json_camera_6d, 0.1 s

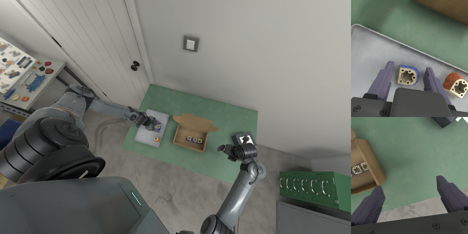R 312 218 777, -3 30 95, 88 46 -12, 94. L -133 80 1008, 51 35 78, -5 92 -38, 56. Base. Camera 986, 0 -39 -92
{"right": {"position": [0.312, 0.218, 0.777], "rotation": [0.473, -0.836, 0.279, 0.881, 0.458, -0.121], "gripper": 0.094}, "left": {"position": [-0.133, 0.080, 1.008], "rotation": [0.858, -0.156, -0.490, -0.049, 0.924, -0.380], "gripper": 0.056}, "base": [0.000, 0.000, 0.000]}

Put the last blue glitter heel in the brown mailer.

{"right": {"position": [0.312, 0.218, 0.777], "rotation": [0.473, -0.836, 0.279, 0.881, 0.458, -0.121], "gripper": 0.094}, "left": {"position": [-0.133, 0.080, 1.008], "rotation": [0.858, -0.156, -0.489, -0.049, 0.924, -0.380], "gripper": 0.031}, "base": [0.000, 0.000, 0.000]}
